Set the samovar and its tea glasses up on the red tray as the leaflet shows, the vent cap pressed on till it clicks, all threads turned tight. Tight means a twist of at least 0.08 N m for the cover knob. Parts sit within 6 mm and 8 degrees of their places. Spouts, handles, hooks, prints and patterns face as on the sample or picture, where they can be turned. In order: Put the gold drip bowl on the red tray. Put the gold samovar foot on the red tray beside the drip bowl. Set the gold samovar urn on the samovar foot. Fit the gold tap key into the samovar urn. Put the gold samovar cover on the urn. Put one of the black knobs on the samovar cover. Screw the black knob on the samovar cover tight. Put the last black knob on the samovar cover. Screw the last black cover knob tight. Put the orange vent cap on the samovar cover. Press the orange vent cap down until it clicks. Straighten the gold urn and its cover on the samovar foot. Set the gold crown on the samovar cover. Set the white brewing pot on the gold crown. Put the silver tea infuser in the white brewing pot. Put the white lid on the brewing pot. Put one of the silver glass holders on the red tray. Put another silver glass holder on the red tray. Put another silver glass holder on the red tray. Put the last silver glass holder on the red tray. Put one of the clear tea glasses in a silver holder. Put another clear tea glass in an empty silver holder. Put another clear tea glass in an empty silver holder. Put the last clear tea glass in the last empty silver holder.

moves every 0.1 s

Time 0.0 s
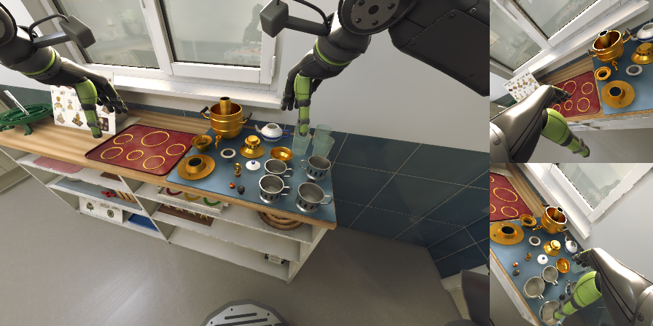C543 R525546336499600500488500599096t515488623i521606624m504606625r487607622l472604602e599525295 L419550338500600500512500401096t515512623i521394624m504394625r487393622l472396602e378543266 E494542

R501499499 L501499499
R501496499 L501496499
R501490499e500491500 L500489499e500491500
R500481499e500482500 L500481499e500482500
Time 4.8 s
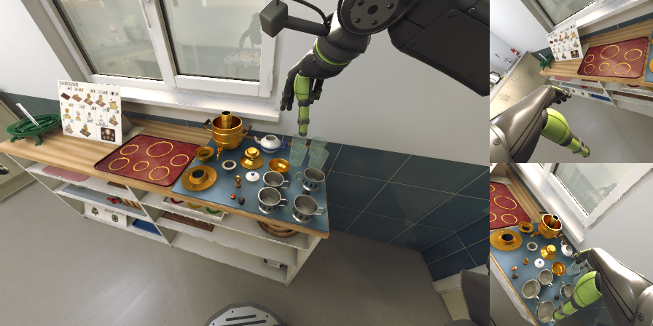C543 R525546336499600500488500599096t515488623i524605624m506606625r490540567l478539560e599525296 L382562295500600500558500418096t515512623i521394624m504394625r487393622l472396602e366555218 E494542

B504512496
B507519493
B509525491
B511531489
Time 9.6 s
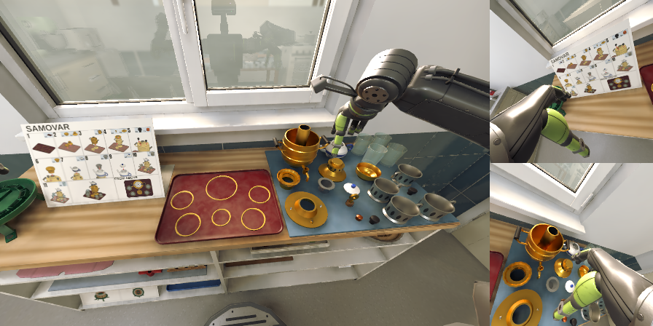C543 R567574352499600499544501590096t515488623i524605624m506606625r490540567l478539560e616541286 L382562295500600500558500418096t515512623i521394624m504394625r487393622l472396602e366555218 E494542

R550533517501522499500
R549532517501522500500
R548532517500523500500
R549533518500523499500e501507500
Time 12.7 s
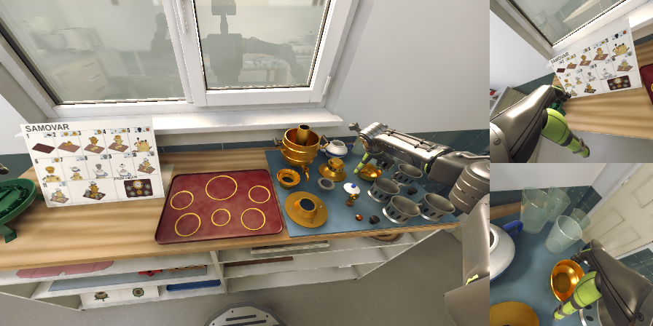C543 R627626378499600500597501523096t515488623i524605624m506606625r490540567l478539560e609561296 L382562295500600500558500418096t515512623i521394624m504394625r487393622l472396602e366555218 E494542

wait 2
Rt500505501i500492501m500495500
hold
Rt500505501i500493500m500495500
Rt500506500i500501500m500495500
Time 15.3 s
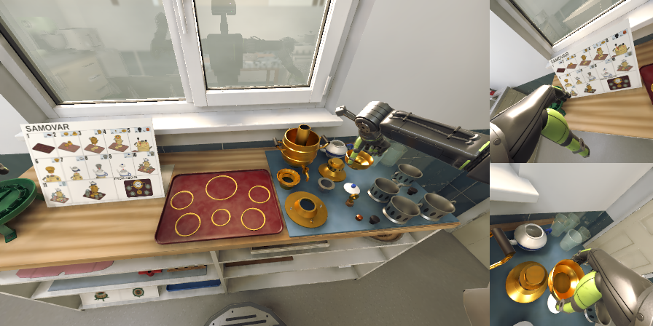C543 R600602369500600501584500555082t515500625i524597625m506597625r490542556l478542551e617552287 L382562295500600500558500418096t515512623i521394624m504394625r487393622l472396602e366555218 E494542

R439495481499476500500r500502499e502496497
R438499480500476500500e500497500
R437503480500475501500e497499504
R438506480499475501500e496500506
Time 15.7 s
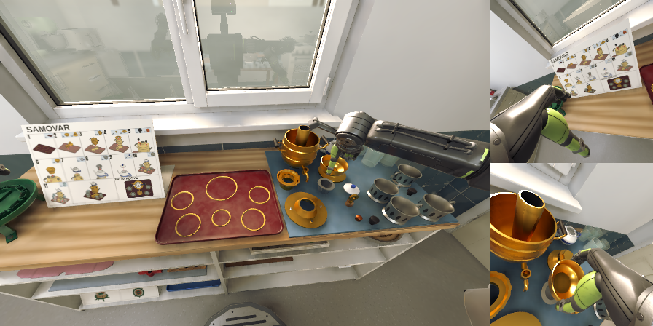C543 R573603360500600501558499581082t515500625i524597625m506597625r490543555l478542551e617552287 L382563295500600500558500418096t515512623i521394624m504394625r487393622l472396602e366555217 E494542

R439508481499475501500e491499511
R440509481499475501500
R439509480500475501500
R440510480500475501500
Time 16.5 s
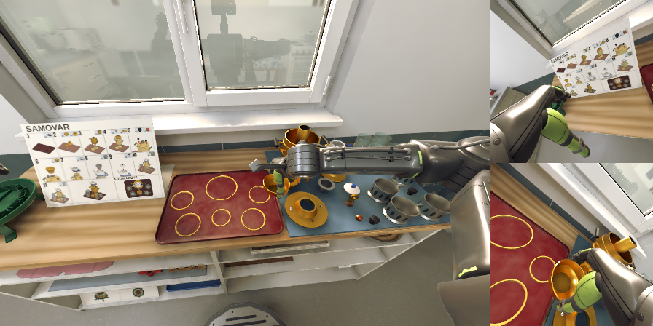C543 R521612342500600500488500599082t515500625i524597625m506597625r490543555l478542551e602553302 L382562295500600500558500418096t515512623i521394624m504394625r487393622l472396602e366554217 E494542

R441510480500476501500e469506522
R441509481500476501500e464506522
R441510481500476501500e461506521 Le500499499
R442510481500478501500e458508519
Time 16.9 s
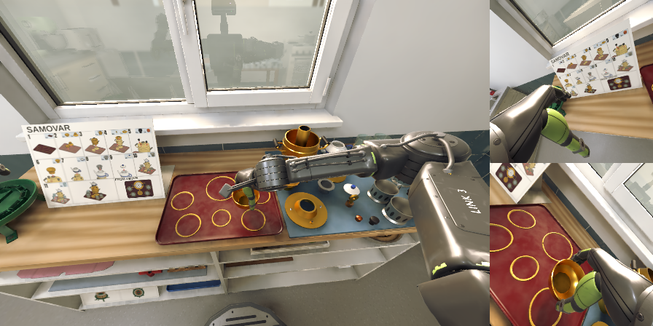C543 R496617333500600500454500589082t515500625i524597625m506597625r490543555l478542551e586555312 L382563295500600500558500418096t515512623i521394624m504394625r487393622l472396602e367554217 E494542

R443511480500482500500e454510517
R451510484501489501500e458508513
R467515488500495501500
R482511493
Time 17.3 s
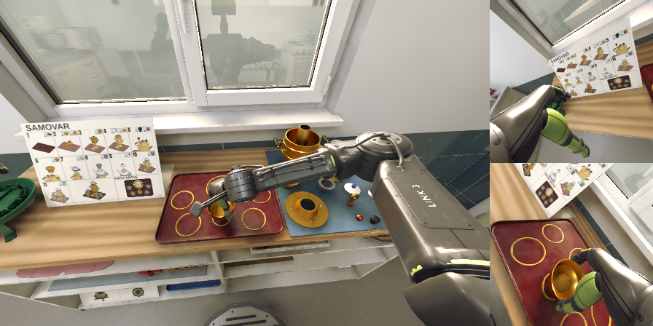C543 R477623327500600500441500581082t515500625i524597625m506597625r490543555l478542551e569559317 L382562295500600500558500418096t515512623i521394624m504394625r487393622l472396602e367555218 E494542

R493505497
hold
hold
hold
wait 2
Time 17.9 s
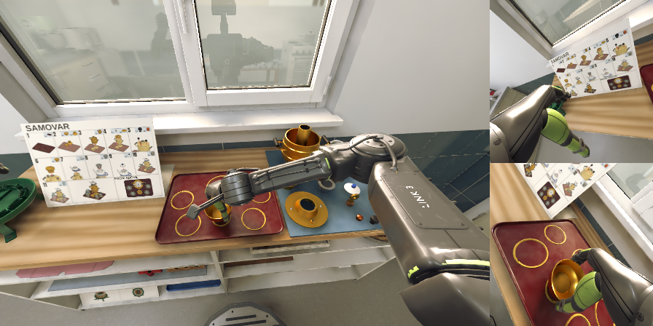C543 R476623327499600500442499581082t515500625i524597625m506597625r490543555l478542551e567561317 L382562295500600500558500418096t515512623i521394624m504394625r487393622l472396602e367555218 E494542

R503498499
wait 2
R501499500
hold
R501499499
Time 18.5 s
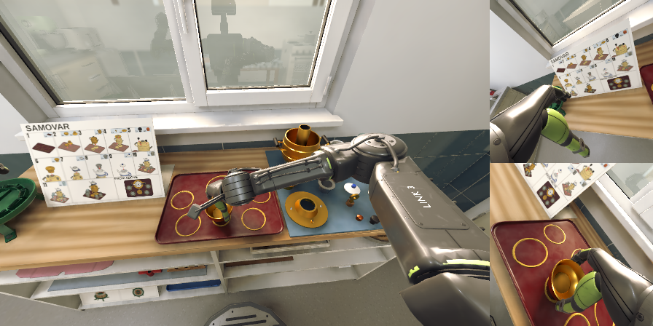C543 R477623327499600500442499581082t515500625i524597625m506597625r490543555l478542551e567561317 L382562295500600500558500418096t515512623i521394624m504394625r487393622l472396602e367555218 E494542

R502501497501500499500
R503503495502499499500
R503505495502499498500
R503506497502500498500
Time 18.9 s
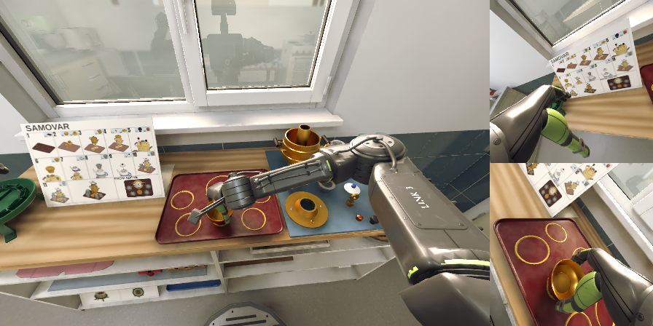C543 R477625326501600502441499581082t515500625i524597625m506597625r490543555l478542551e567561317 L382562295500600500558500418096t515512623i521394624m504394625r487393622l472396602e367555218 E494542

R501506499
R501504499
R501501500
hold
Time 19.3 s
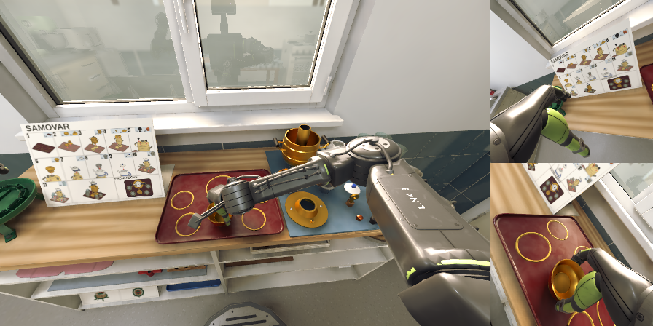C543 R478627326502600503441499581082t515500625i524597625m506597625r490543555l478542551e566563317 L382562295500600500558500418096t515512623i521394624m504394625r487393622l472396602e367555218 E494542

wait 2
Rt501516501i499491501m500491500
Rt500501500i500500501m500499500
Rt500498500i500502500m500502500
R501498499t500497500i500504500m500504500
R501494499t500491499i500507499m500509500r500499502l500499501
R501490499t500490498i500507499r500496504l501497503
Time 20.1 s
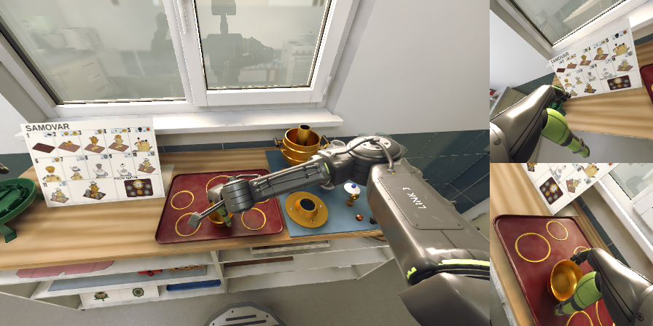C543 R478626325502600503441498581096t515491624i524605625m506604625r490543557l478541552e567562317 L382562295500600500558500418096t515512623i521394624m504394625r487393622l472396602e367555218 E494542

R501484499t500494499i500503499m500504500r500499505l500499504
R501482499r500499503l500499503
R501487500r500501504l500501504
Rr500500504
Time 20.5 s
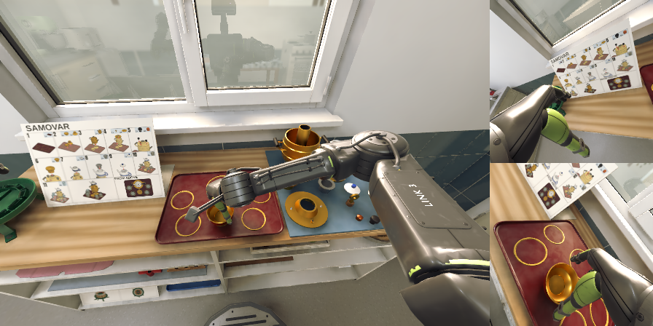C543 R478620326502600503441498581096t515487623i524602625m506606625r490541562l478540557e567559317 L382562295500600500558500418096t515512623i521394624m504394625r487393622l472396602e367555218 E494542

hold
Rr500500502l500500501
R502499499t500507502i500497500m500495500r500499502l501498502
R511495501501500501500i500497500e509495498
R522491505501501501500t500506501i500499499m500495500e521490495
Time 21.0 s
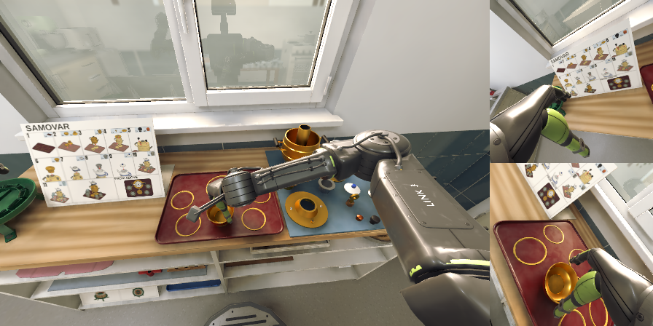C543 R479620326501600504441498581092t515492624i523597627m506603625r490540566l479539559e569558317 L382562295500600500558500418096t515512623i521394624m504394625r487393622l472396602e367555218 E494542

R535487509500503501500m500496500
R545483511499505500500
R551480513499507500500
R554480514500508500500t500501501i500507498m500499500e548486477
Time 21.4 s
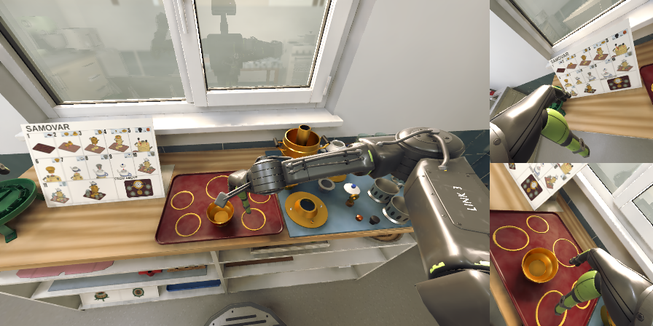C543 R497614331501600503447498585087t515495625i523595627m506599625r490540566l479539560e586554312 L382562295500600500558500418096t515512623i521394624m504394625r487393622l472396602e367555218 E494542

R556480514500508500500t500508501i500503499m500495500r500500498l500501498
R555479514499509500500t500499499i500503498m501500500r499500500l500501500
R555479514499509500500t500498499r500500501l500500501
R555479515499509500500i501504498m500502500
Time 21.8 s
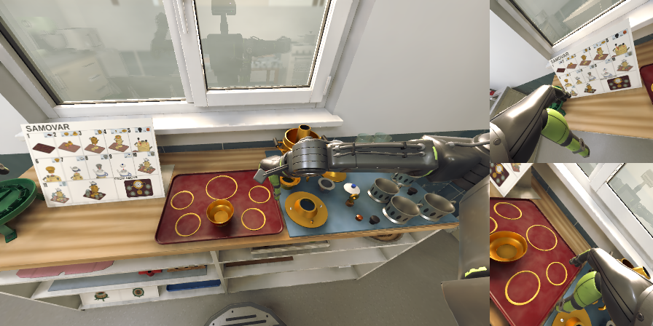C543 R520605338501600502458498591084t515497625i523595627m507598625r490540566l479539559e606550299 L382562295500600500558500418096t515512623i521394624m504394625r487393622l472396602e366555218 E494542

R555479515500509500500i501504498e534495465
R555480515500509500500i501504498e528494466
R555481515499509500500i500506498
R555481515499508500500t500508501i500505499m500496500r500500498l500500499
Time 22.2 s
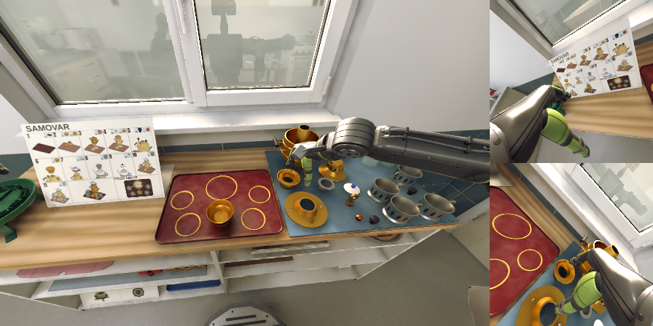C543 R543596345500600502471498596086t515496625i523595627m506598625r490540566l479539560e619548284 L382562295500600500558500418096t515512623i521394624m504394625r487393622l472396602e366555218 E494542

R555482518500508500500t500499500i500505498m500501500r499500500
R555485520500509499500i500503498m500501500
R554487524500509500500t500496499i500501499r500500501
R551491528499509500500i501502498l500500501
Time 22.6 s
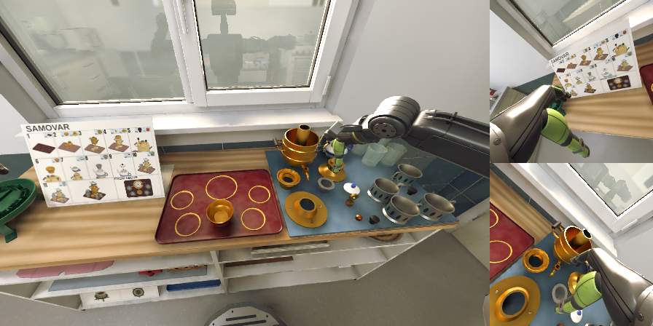C543 R567590354500600501483499599086t515496625i523596627m506598625r490540566l478539559e625550275 L382562295500600500558500418096t515512623i521394624m504394625r487393622l472396602e366555218 E494542

R547497533499509500500i501504498
R544503538500509500500i501504498e495497509
R539511542500509500500t500504501i500507498m500498500l501500500
R533518543501508499500t500510501i500504499m500495500r500500498l501500498
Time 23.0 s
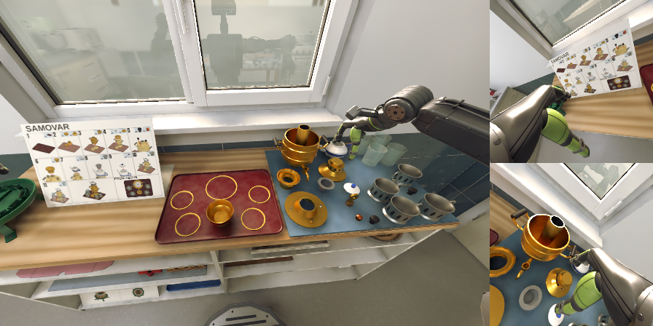C543 R585590370499600500496500600085t515496625i524596627m506598625r490540566l478539560e622550279 L382562295500600500558500418096t515512623i521394624m504394625r487393622l472396602e366555218 E494542

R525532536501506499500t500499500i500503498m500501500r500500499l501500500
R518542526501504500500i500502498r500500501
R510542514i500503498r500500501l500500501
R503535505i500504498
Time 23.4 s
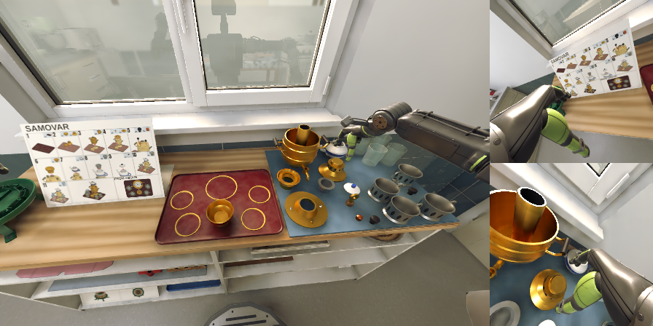C543 R594606382499600500503500600086t515496625i523595627m506598625r490540566l479539560e618554285 L382562295500600500558500418096t515512623i521394624m504394625r487393622l472396602e366555217 E494542

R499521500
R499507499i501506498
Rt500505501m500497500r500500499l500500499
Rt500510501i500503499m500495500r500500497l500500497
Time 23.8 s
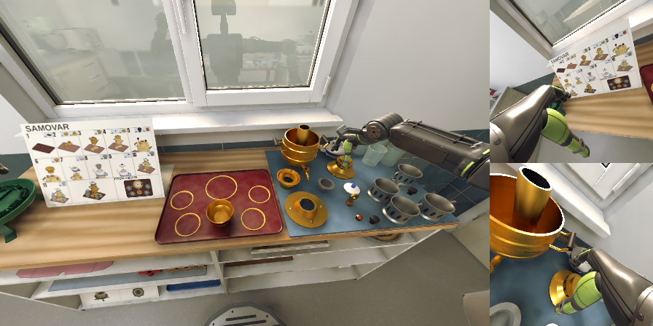C543 R594612383499600501503499600086t515496625i523596627m506598625r490540566l479539560e618556286 L382562295500600500558500418096t515512623i521394624m504394625r487393622l472396602e366555218 E494542

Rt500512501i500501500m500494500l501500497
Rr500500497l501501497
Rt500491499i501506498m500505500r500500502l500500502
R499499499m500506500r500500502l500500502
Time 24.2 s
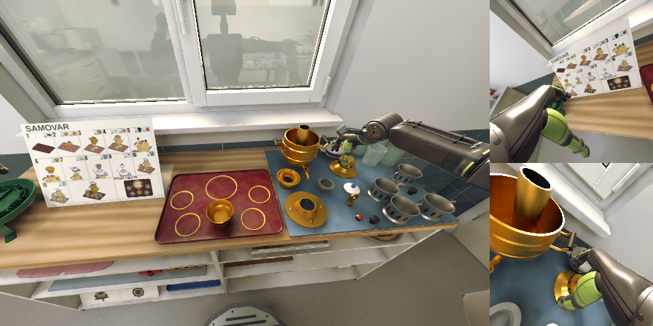C543 R594612383499600501503499600075t515505626i523597627m506594625r490540563l479539557e618556286 L382562295500600500558500418096t515512623i521394624m504394625r487393622l472396602e366555218 E494542

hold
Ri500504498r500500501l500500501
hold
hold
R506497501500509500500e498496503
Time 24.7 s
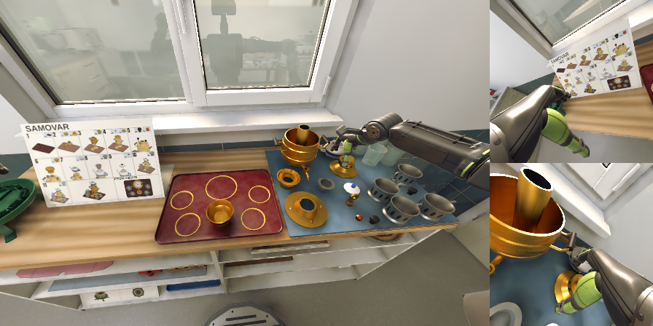C543 R593612383499600501503499600087t515496625i523597627m506598625r490540566l479539559e618556286 L382562295500600500558500418096t515512623i521394624m504394625r487393622l472396602e366555218 E494542

R513496503500517499500e496494506
R515496504500522499500e495494506
R513496504500524500500
R513495504500524500500
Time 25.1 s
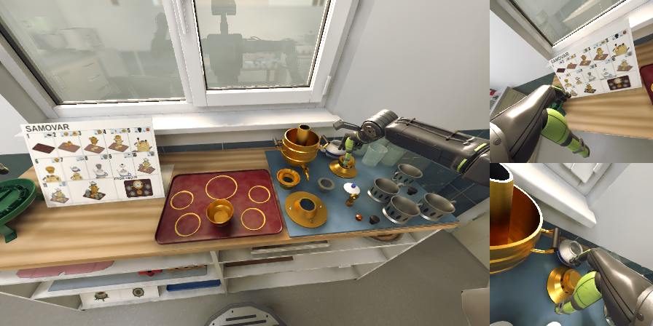C543 R599611384500600500532500595087t515496625i523597627m506598625r490540566l479539559e616554288 L382562295500600500558500418096t515512623i521394624m504394625r487393622l472396602e366555218 E494542

R514496504500524500500
R514496504500524499500
R513497504500524499500
R513500504500520500500
